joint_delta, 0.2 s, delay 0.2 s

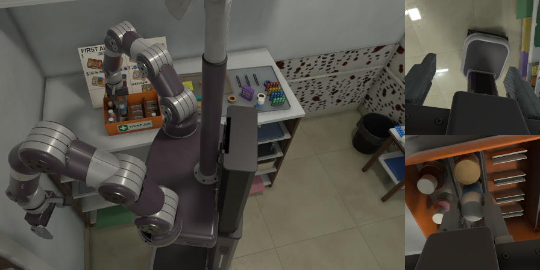R joints 38 42 33 77 0 28 32, 396 -453 95, 0 0 -100, -94 -33 0, 30. L joints -2 23 20 108 0 29 2, 420 178 212, 0 0 -100, 0 -100 0, 94. Torso joints 816. Base. Camera -78 499 1168, 5 -60 -80, -99 -11 2

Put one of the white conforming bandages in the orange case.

R500511504495500488500492 L500500500500500500501500
